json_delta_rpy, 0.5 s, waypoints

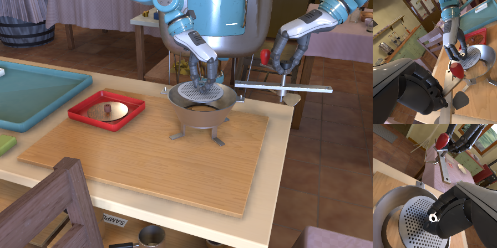R 492 -83 149, 0 0 -100, 73 69 0, 12, tips 15 32 124, 21 59 125, 4 59 125. L 566 96 228, -4 -16 -99, -28 95 -14, 12, tips 15 -32 124, 21 -58 126, 4 -60 125. Base. Camera 1299 -175 521, -85 6 -52, 6 100 2

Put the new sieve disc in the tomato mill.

{"right": {"position": {"x": -7.6, "y": 5.0, "z": -6.2}, "rotation": {"roll": 0.2, "pitch": 0.2, "yaw": 2.0}, "grip": 0.00, "thumb": {"thumb_x": 0.9, "thumb_y": 10.7, "thumb_z": -3.1}, "index": {"index_x": -0.6, "index_y": -5.9, "index_z": -1.8}, "middle": {"middle_x": 0.3, "middle_y": -4.9, "middle_z": -2.0}}, "left": {"position": {"x": -0.8, "y": -0.4, "z": 0.6}, "grip": 0.00, "thumb": {"thumb_x": 0.5, "thumb_y": -8.6, "thumb_z": -2.2}, "index": {"index_x": -1.0, "index_y": 5.3, "index_z": -2.2}, "middle": {"middle_x": -0.2, "middle_y": 5.2, "middle_z": -2.2}}, "base": {"forward": -0.2, "left": -0.6, "turn_left": 0.0}}
